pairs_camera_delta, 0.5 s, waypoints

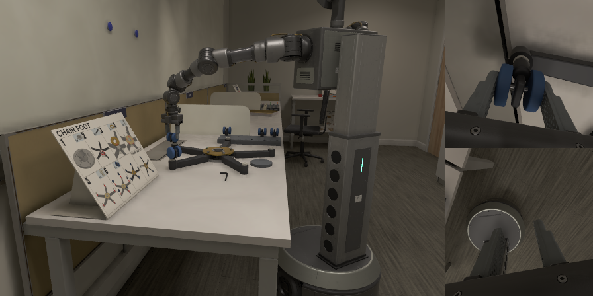R 611 -397 2046, -1 97 24, 84 -13 52, 38. L -266 -64 1706, 0 97 24, 87 12 -48, 51. Base. Camera 429, 0 -97 -24

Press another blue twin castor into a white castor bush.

R: position x=-2 y=+0 z=+0 rotation rx=+0.0 ry=+0.0 rz=-0.1 | L: position x=+0 y=+9 z=+2 rotation rx=-0.2 ry=+0.1 rz=-0.1 grip=-10 | base forward=+0 left=+0 turn_left=+0.0
